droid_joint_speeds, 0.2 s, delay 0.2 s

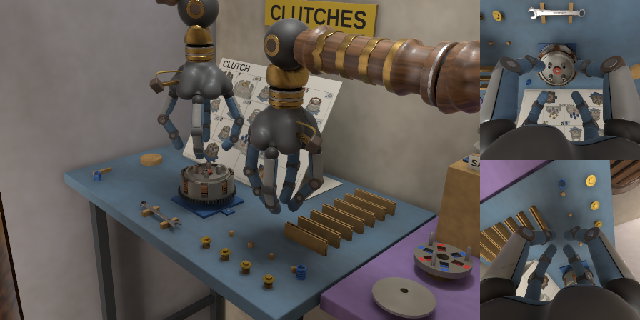R joints 32 53 -97 102 53 -92 -25, 569 -15 921, -1 0 -100, -10 99 0, 28, tips 0 -24 179, 24 0 179, 0 23 178, -24 0 179. L joints 41 91 -123 101 83 -56 1, 652 220 963, 1 -1 -100, -48 88 -1, 83, tips 0 52 179, 52 0 179, 0 -51 179, -52 0 179. Torso joints 513. Base. Camera -146 -353 1307, 80 48 -36, 52 -86 1

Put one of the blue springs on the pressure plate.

[-0.66, 0.21, 0.18, -0.99, 0.28, 0.37, -0.97, 0.86, 0.000, 0.000, 0.000, 0.000, 0.000, 0.000, 0.000, 0.000, 0.000, 0.000, 0.000, 0.000, 0.16, 0.02, -0.04, 0.02, 0.03, 0.03, 1.22, 0.57, 0.000, 0.000, 0.000, 0.000, 0.000, 0.000, 0.000, 0.000, 0.000, 0.000, 0.000, 0.000, 0.003, 0.000, 0.000, 0.00]
